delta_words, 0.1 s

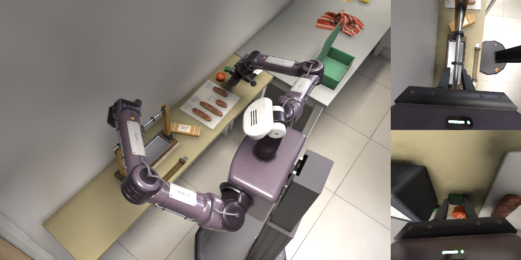R 229 1409 1293, -22 88 42, -56 24 -79, 36. L -208 1177 778, 22 94 27, 77 0 -63, 26. Base. Camera 2230, 2 83 56, 100 -2 0

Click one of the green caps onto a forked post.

R left 1 tipaway 0 close 35 L left 1 tipaway 0 close 26 B500500500
